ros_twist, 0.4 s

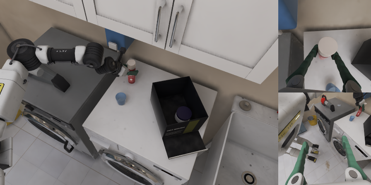R 383 -84 1169, -21 78 -59, 94 33 9, 124. L 730 628 955, 60 33 -73, 49 -87 1, 44. Camera 531 -39 1804, 19 50 -84, 95 -32 2

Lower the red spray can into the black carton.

right_twist: {linear: {x: 0.000, y: 0.000, z: 0.000}, angular: {x: 0.00, y: 0.00, z: 0.00}}
right_gripper: {position: 0.124}
left_twist: {linear: {x: -0.002, y: -0.020, z: 0.045}, angular: {x: 0.00, y: 0.00, z: 0.00}}
left_gripper: {position: 0.034}
